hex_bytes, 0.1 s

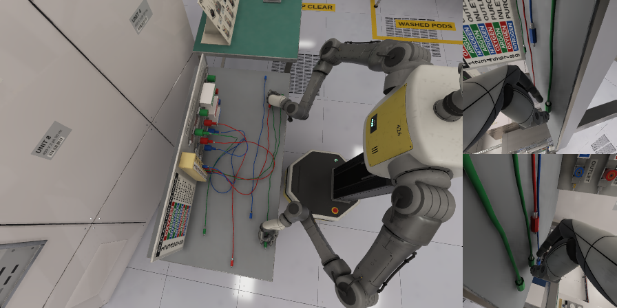R 183 1104 733, 14 51 85, -99 0 16, 10, tips 15 32 134, 16 69 136, 7 47 80, -11 44 71. L 92 1104 -103, -15 52 -84, 98 0 -18, 11, tips 15 -32 134, 16 -70 135, 7 -47 80, -11 -44 71. Base. Camera 1877, -7 95 31, 100 7 0

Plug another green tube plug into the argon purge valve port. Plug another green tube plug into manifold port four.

82C7FC81C8077F37F8E988008008008008008008008008008008008008298018178087EE7FEE4B800800800800800800800800800800800800800800800
